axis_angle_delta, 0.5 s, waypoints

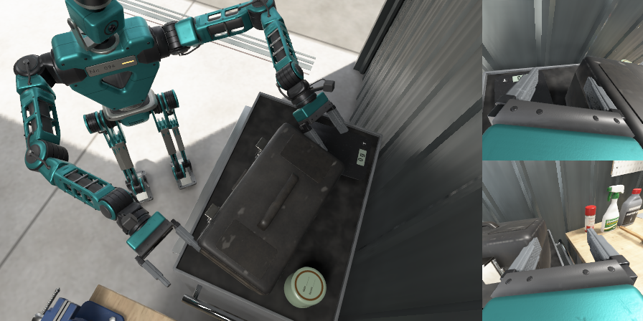R 774 17 190, 88 46 -12, 47 -88 3, 90. L 607 508 183, 84 31 -45, 38 -92 7, 90. Camera 936 58 964, -41 21 -89, 39 92 4

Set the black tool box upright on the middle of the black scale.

right position: -4.2 1.0 -2.6; rotation: 0.68 0.06 0.73 2.9; gripper: 9.4
left position: -2.9 -2.4 -2.4; rotation: -0.39 -0.55 -0.74 3.6; gripper: 9.4
